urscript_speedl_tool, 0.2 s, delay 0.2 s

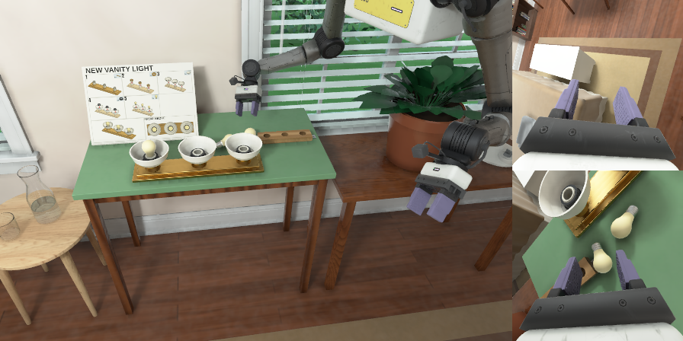R -23 761 1301, -9 69 -71, -90 25 36, 56. L 380 572 576, -48 67 -57, -23 53 82, 57. Base. Camera 874, 1 63 78, 100 -2 0

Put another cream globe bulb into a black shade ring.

speedl(in_tool([-0.001, 0.003, 0.004, 0.00, 0.00, 0.00]), a=5) # right
rq_move(103) # right
speedl(in_tool([0.000, 0.000, 0.000, 0.00, 0.00, 0.00]), a=5) # left
rq_move(100) # left
set_base([0.000, 0.000, 0.00])
